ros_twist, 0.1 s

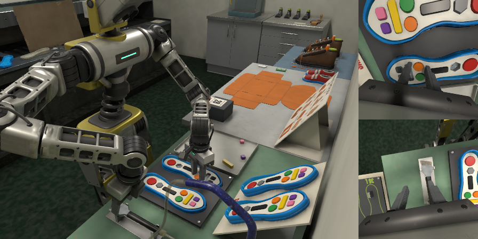R 326 -306 926, -29 -3 -96, -8 100 0, 50. L 400 -3 837, 0 0 -100, -92 38 0, 31. Base. Camera 756 -665 1512, -47 72 -51, 84 55 -1

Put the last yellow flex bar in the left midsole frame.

right_twist: {linear: {x: 0.000, y: 0.000, z: 0.000}, angular: {x: 0.00, y: 0.00, z: 0.00}}
right_gripper: {position: 0.050}
left_twist: {linear: {x: 0.001, y: 0.002, z: 0.027}, angular: {x: 0.00, y: 0.00, z: 0.00}}
left_gripper: {position: 0.039}
cmd_vel: {linear: {x: 0.000, y: 0.000}, angular: {z: 0.00}}
